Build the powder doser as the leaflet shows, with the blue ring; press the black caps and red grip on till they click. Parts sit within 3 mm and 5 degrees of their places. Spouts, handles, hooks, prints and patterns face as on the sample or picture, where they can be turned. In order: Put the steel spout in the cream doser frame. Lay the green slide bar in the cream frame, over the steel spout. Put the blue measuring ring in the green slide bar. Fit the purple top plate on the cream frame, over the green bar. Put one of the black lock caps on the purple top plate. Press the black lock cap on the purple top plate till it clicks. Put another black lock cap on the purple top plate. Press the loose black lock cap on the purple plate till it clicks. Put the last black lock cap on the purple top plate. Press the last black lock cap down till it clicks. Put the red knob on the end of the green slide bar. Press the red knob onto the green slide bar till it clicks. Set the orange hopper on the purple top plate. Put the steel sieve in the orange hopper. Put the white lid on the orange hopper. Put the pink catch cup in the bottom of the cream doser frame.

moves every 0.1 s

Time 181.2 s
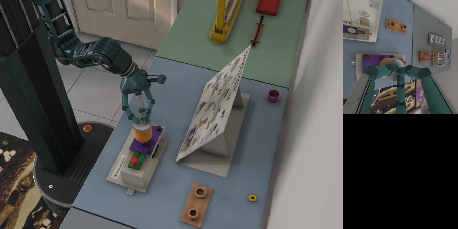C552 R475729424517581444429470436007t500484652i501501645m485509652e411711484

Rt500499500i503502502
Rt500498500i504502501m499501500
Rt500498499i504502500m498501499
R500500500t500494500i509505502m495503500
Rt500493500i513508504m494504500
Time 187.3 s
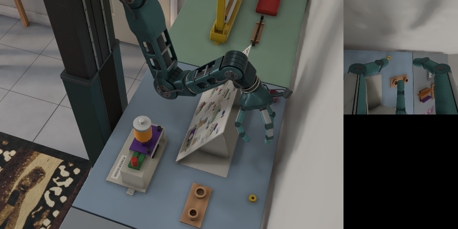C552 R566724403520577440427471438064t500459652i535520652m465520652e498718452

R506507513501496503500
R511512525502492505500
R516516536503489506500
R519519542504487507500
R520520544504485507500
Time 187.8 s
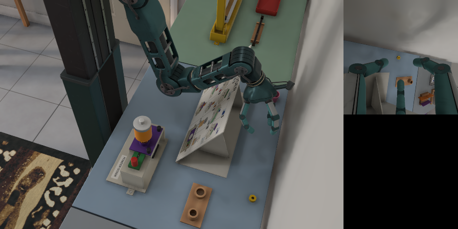C552 R572730416522581445439468428064t500459652i535520652m465520652e500718455

R520521544504485506500
R520521545505485506500
R520521545505484506500
R520521544504484505500
R520522544504484505500
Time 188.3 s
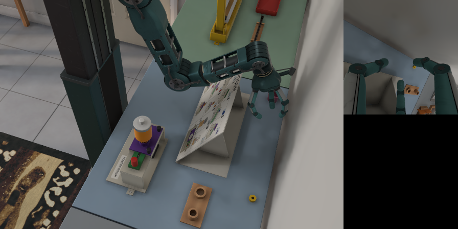C552 R583741440525587458466468412064t500459652i535520652m465520652e506717460

R520523544504484504500
R520523543504484503500
R519523543505484503500
R519524543505483503500
R519525542504483502500
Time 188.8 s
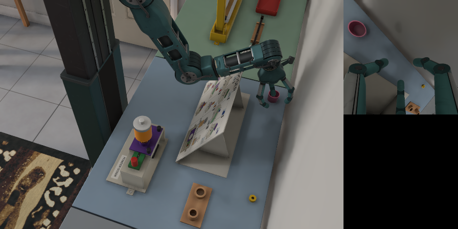C552 R595754467529592474499473404064t500459652i535520652m465520652e514713465

R519526541504483501500
R518526540505484501500
R516524536505486501500
R514522532504487500500
R512520527503488499500
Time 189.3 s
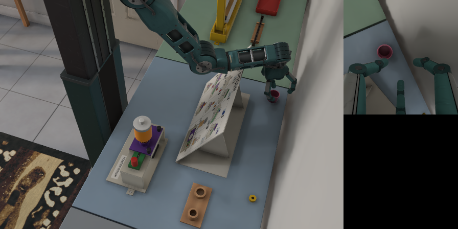C552 R604767487532594489527480406064t500459652i535520652m465520652e525707470

R510518522502490499500
R508515517502493499500
R506512513502495500500
R504509508501497500500
R502507504501498500500
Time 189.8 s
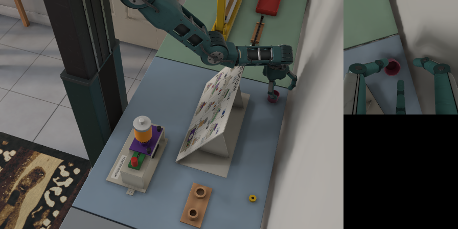C552 R608774496534594496538482409064t500459652i535520652m465520652e533700473

hold
hold
hold
hold
hold
R501508500
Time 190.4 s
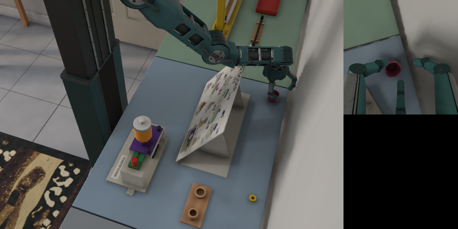C552 R609775497534594497539483409064t500459652i535520652m465520652e533700473

R500515499t500502500i498499500m502499500
R500517499t500508500i493496500m507496500
R500515500t500511500i490494500m510494500
R501509500t500502500i499500500m501499500
Rt500502499i496498499m505497498
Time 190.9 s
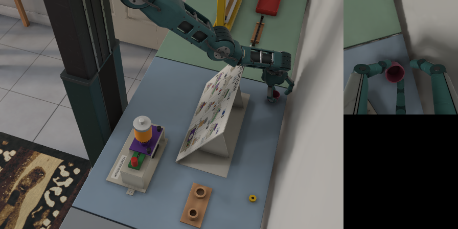C552 R609781497534594497539483409050t500467652i528516652m470517653e537696474

Rt500506498i493496497m510494496
Rt500509497i489494496m512493495
Rm510494497
Rt500510497i494497498m511493497
Ri497498500
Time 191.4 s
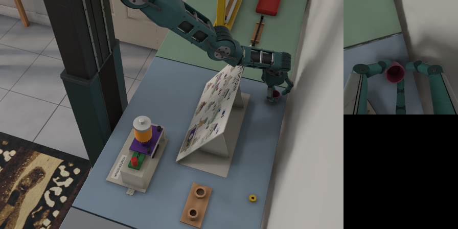C552 R609782496534594497539483409042t500467651i520511648m472516651e537696474

hold
hold
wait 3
R501502501
hold
hold
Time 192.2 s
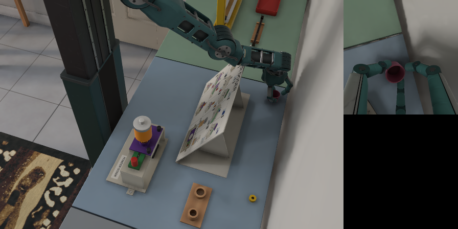C552 R609782497534594497539483409040t500467651i517510649m472516652e538695474

hold
R501496500
R501489500
R500477501499501499500
R498468503499502499500
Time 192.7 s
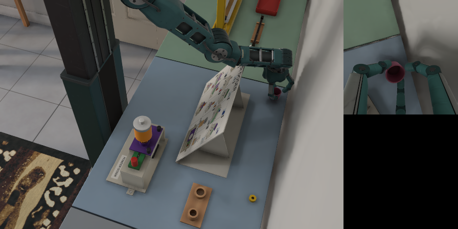C552 R609776497535594497538483409040t500467651i517510649m472516652e534699473

R496462510499504499500
R494462518498507498500
R493468527499510497500
R494476534501513496500
R496481535504514496500
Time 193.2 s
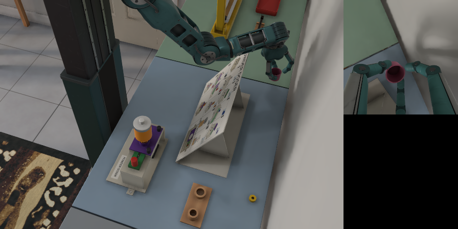C552 R606758508538592490523480405040t500467651i517510649m472516652e525705479

R497485531507512497500t500509498m511492496
R498490522507508499500
R499495513505505499500
R501498506m511492496
Rm511492496
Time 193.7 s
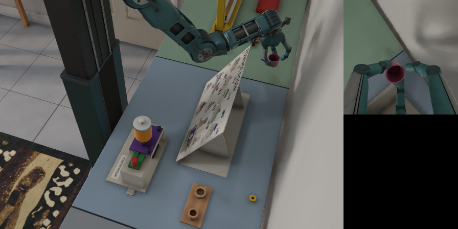C552 R605752519539592493509489401040t500467652i517510649m472516652e523706482

R500500500m511492496
Rm511492496
Rm511492496
Rm511492496
Rm511492496
Rm511492496
Rm511492496
R500501499m511492496
Rm511492496
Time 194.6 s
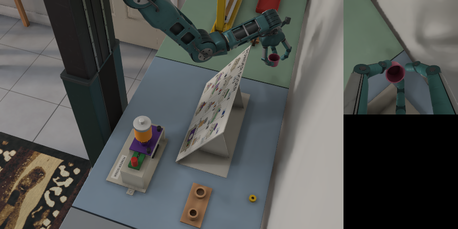C552 R605752519539592493509488401040t500467652i517510649m472516652e523706482

Rm511492496
Rm511492496
Rm511492496 B498500500
Rm511492496 B490500500
Rm511492496 B480500500
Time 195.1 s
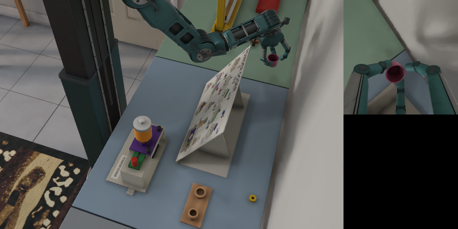C552 R604753519539592493509489401040t500467652i517510649m472516652e521706483

Rm511491496 B469500500
Rm511491496 B460500500
Rm511491496 B451500500
R498500501t500510497m510491496 B444500500
Rm510491496 B438500499
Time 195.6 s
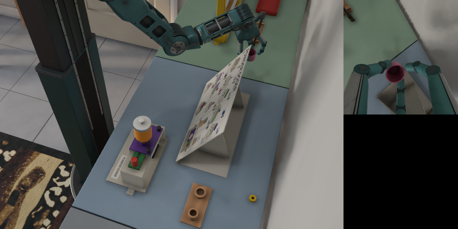C552 R580752528539592493509489401040t500467652i517510649m472516652e500706491

Rm510491496 B435500499
Rm510491496 B433500499
Rm510491496 B432500500
Rm510491496 B434500500
Rm510491496 B438500500
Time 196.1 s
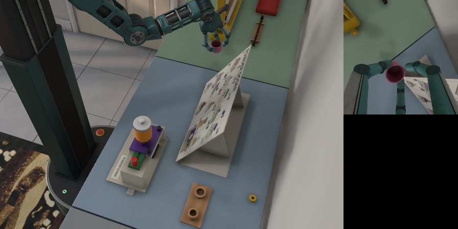C552 R545752541540592493509488401040t500467652i517510649m472516652e466706503

Rm510491496 B442500500
Rm510491496 B448500500
Rm510491496 B456500500
Rm510491496 B465500499
Rm510491496 B475500499
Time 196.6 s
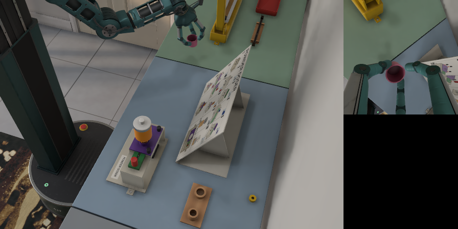C552 R522752549540591493509488401040t500467652i517510649m472516652e442706512

Rm510491496 B486500500
Rm510491496
Rm510491496
Rm510491496
Rm510491496
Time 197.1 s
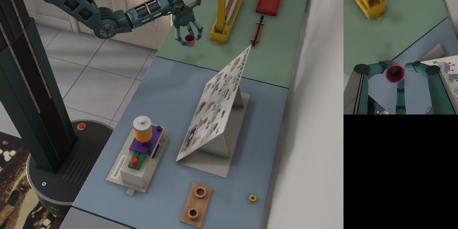C552 R522752549539592493509489401040t500467652i517510649m472516652e438706513

Rm510491496
Rm510491496
Rm510491496
Rm510491496
Rm510491496
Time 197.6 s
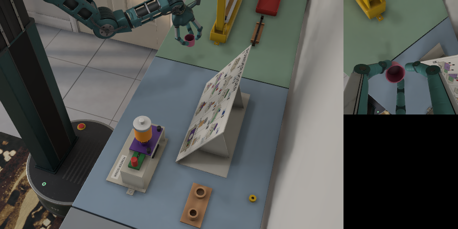C552 R521752550539592493509489401040t500467652i517510649m472516652e438706513

Rm510491496
R498501498m510491496
R493501494500502500500m510491496
R487502487501505501500m510491496
R478502477501508502500m510491497
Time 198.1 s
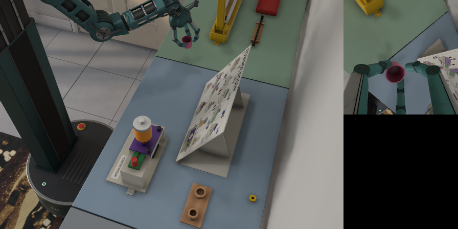C552 R517752546538592492504489401040t500467652i517510649m472516652e435708512

R470503468501509502500m510490497
R465503464501511501500m510490496
R464504463501512502500m510490496
R464504462501512502500m510490496
R466505461500512502500m510490496
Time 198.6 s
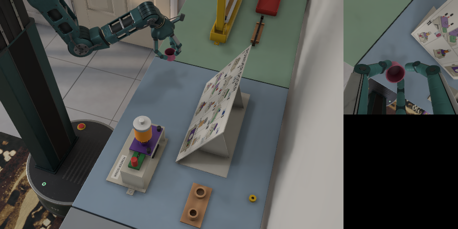C552 R500753528534593487486492401040t500468652i517510649m472516653e417718502

R467506461500512502500m510490496
R468506461500511502500m510490496
R468506460500511501500m510490496
R468506459500512501500m510490496
R469507458499512502500m510490496
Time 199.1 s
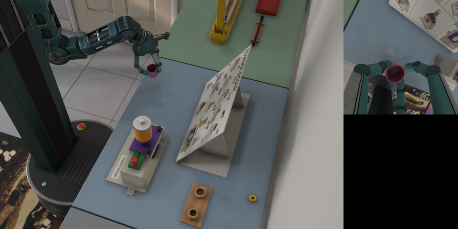C552 R480756504527594481463492407040t500468652i517510649m472516653e397722496

R471508458499511502500m510490496
R473509457499511501500m510490496
R476510456499510501500m510490496
R478511455498510502500m510490496
R481513453498510502500m510490496
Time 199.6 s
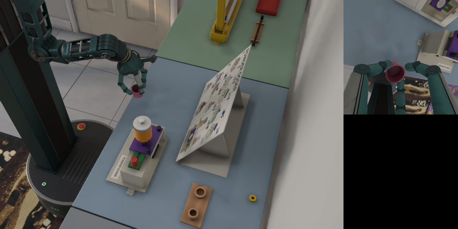C552 R466761480521595475446490416040t500468652i517510649m472516653e384722498

R485515452498509502500m510490496
R489515452498508502500m510490496
R493516453498507502500m510490496
R495516455498507501500m510490496
R496515458497506501500m510490496
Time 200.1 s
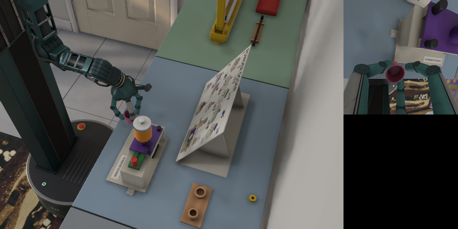C552 R461768457515595471436487424040t500468652i517510649m472516653e388722499

R496514464498505502500m510490496
R497512469498504501500m510490496
R497510474498504501500m510490496
R498508480499503501500m510490496
R499506485499502501500m510490496
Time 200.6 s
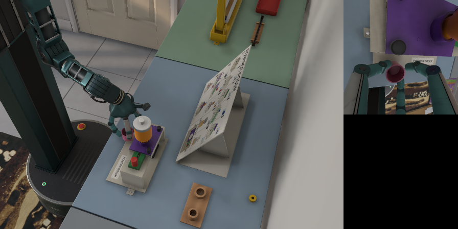C552 R459774440511594468431484430040t500468652i517510649m472516653e394722494

R499505491m510490496
R499503495499501500500m510490496
R500502498m510490496
Rm510490496
Rm510490496
Rm510490496
Rm510490496
Rm510489496
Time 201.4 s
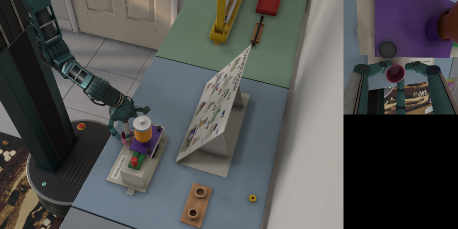C552 R459775438510594467430483431040t500468652i517510649m472516653e395722493

Rm510489496
Rm510489496
R500503500m510489496
R500507498m510489496
R500511497m510489496
R500511498m510489496
R500509499m510489496
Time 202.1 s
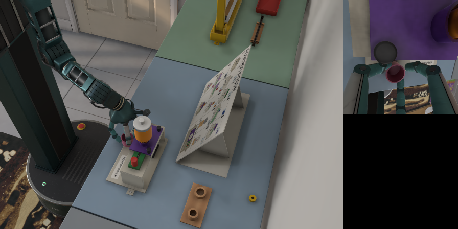C552 R459778437510594467430483431040t500468652i517510649m472516653e395722492

R500506500m510489496
Rm510489496
Rm510489496
Rm510489496
Rt500506499m506493498
R500500499t500501500m501499500
R500499499t500499500i501500500m499500500
